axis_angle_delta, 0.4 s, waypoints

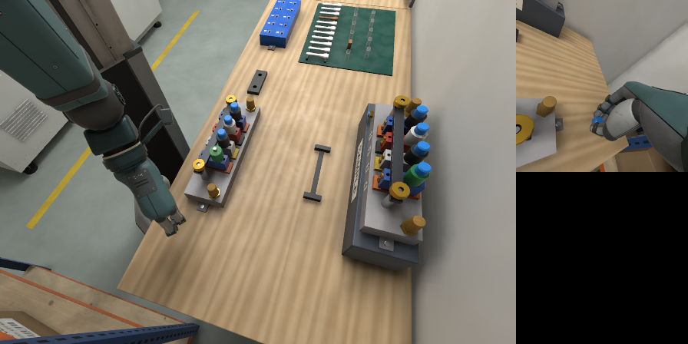R 429 -116 73, 1 -1 -100, 94 -33 1, 10, tips 15 32 124, 22 57 125, 4 58 126. Base. Camera 679 -116 524, -37 34 -86, 73 68 -5

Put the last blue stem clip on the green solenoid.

position: -2.4 8.8 4.0; rotation: 0.03 0.03 1.00 12.3; gripper: 0.0; thumb: 0.1 1.4 -0.4; index: -0.1 -0.8 -0.3; middle: 0.1 -0.6 -0.2
base: 0.0 0.0 0.0
